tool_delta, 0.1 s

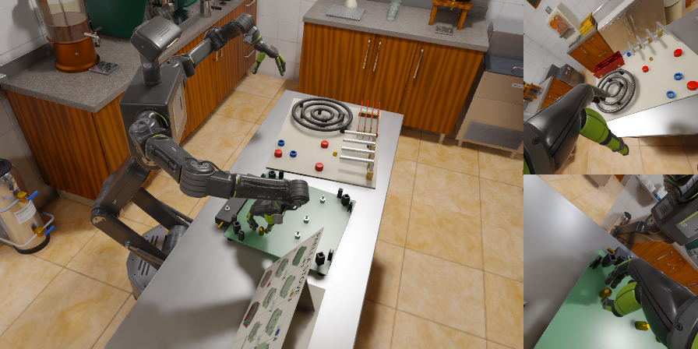R 26 998 884, -1 100 1, -91 -1 41, 25, tips 15 27 124, 23 67 125, 6 67 126, -10 40 66, -21 39 60. L 51 780 1568, 0 100 0, -100 0 3, 96, tips 15 12 123, 21 -106 124, 4 -106 125, -13 -107 122, -28 -104 102. Base. Camera 1948, 2 65 76, 100 -3 0

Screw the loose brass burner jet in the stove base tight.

R501500501500501499500t500500500i500500500m500500500r500501499l499500499 L500500500500500500500 B500500500
